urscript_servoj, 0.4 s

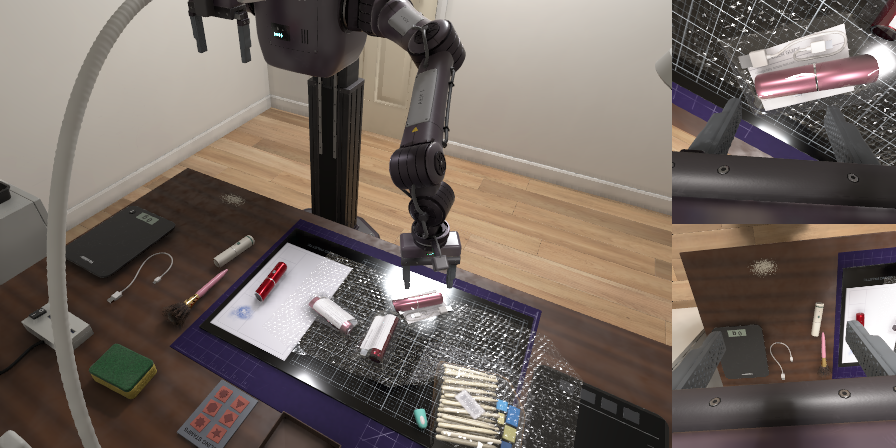R joints 161 -5 -136 92 -27 69 -162, 442 39 418, 0 0 -100, 0 100 0, 110. L joints 92 50 -129 45 -68 21 -65, 508 576 60, -8 9 -99, 44 -89 -12, 75. Torso joints 699. Camera 1142 709 716, -68 -38 -63, -50 87 1
servoj([2.8186, -0.0903, -2.3742, 1.6039, -0.4630, 1.2048, -2.8189]) # right
rq_move(0) # right
servoj([1.6097, 0.8790, -2.2540, 0.7808, -1.1790, 0.3697, -1.1413]) # left
rq_move(81) # left
set_torso([0.699])

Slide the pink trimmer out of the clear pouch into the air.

servoj([1.5836, 0.8604, -2.2559, 0.7584, -1.1686, 0.3735, -1.1360]) # left
